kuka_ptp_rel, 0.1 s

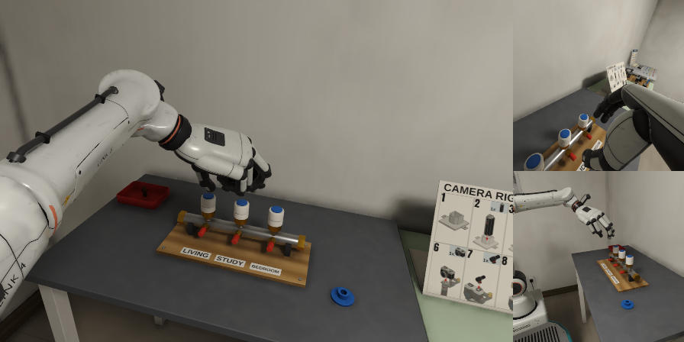R joints -1 -14 99 -70 83 74, 574 -144 251, 42 -9 -90, 11 -98 15, 70, tips 21 21 177, 34 112 178, 9 112 178, -14 57 94, -30 56 84. Torso joints 223. Base. Camera -55 -201 595, 90 0 -44, 4 -100 8

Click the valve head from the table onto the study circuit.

END
